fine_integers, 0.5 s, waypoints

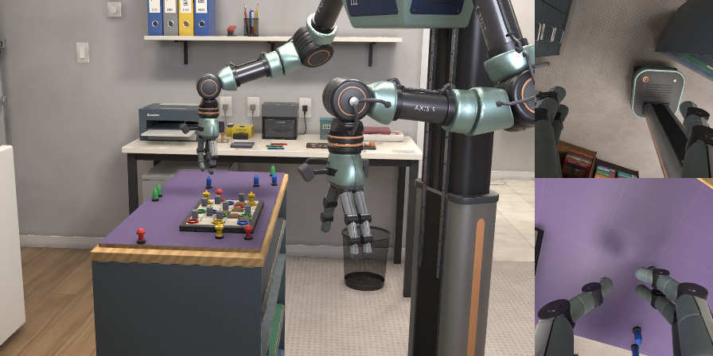R 350 -558 86, 0 -3 -100, 10 -99 3, 26, tips 0 -22 145, 12 21 147, -12 21 147. L 302 300 128, 0 0 -100, 0 -100 0, 126, tips 0 75 145, 12 -74 147, -12 -74 147. Base. Camera 748 1300 464, -29 -93 -21, -96 30 1
34950,-55787,8599,31080,1533,-1,2552,0,-2173,14539,1152,2099,14671,-1152,2080,14669,30210,29982,12823,-31408,-4,30,12610,0,7514,14545,1151,-7409,14653,-1151,-7409,14653,0,0,0

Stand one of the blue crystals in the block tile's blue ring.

33712,-60861,6703,31052,371,57,2578,0,-2183,14537,1152,2152,14664,-1152,2130,14659,30213,29948,12827,-31407,-5,18,12610,0,7516,14543,1152,-7410,14652,-1151,-7410,14652,-4,-9,1
